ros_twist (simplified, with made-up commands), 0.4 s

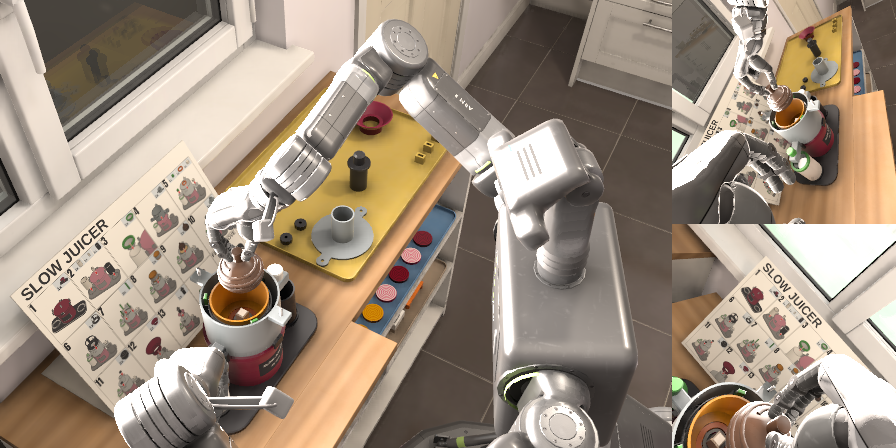R 509 -45 1083, 0 0 -100, 99 -12 0, 9, tips 15 33 124, 23 57 126, 6 58 125, -10 43 56, -22 42 51. L 461 262 1153, 0 -1 -100, -20 98 -1, 32, tips 15 -23 124, 24 -70 125, 6 -70 125, -10 -40 66, -22 -39 59. Base. Camera 261 667 1957, 8 -67 -74, -99 -13 0

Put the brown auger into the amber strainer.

right_twist: {linear: {x: 0.001, y: 0.037, z: -0.036}, angular: {x: 0.01, y: 0.00, z: 0.00}}
right_gripper: {position: 0.000}
right_thumb: {thumb_x: 0.000, thumb_y: 0.000, thumb_z: 0.000}
right_index: {index_x: 0.000, index_y: 0.000, index_z: 0.000}
right_middle: {middle_x: 0.000, middle_y: 0.000, middle_z: 0.000}
right_ring: {ring_x: 0.000, ring_y: 0.000, ring_z: 0.000}
right_little: {little_x: 0.000, little_y: 0.000, little_z: 0.000}
left_twist: {linear: {x: 0.000, y: -0.001, z: 0.000}, angular: {x: 0.00, y: 0.00, z: 0.00}}
left_gripper: {position: 0.032}
left_thumb: {thumb_x: 0.000, thumb_y: 0.000, thumb_z: 0.000}
left_index: {index_x: 0.000, index_y: 0.000, index_z: 0.000}
left_middle: {middle_x: 0.000, middle_y: 0.000, middle_z: 0.000}
left_ring: {ring_x: 0.000, ring_y: 0.000, ring_z: 0.000}
left_little: {little_x: 0.000, little_y: 0.000, little_z: 0.000}
cmd_vel: {linear: {x: 0.000, y: 0.000}, angular: {z: 0.000}}
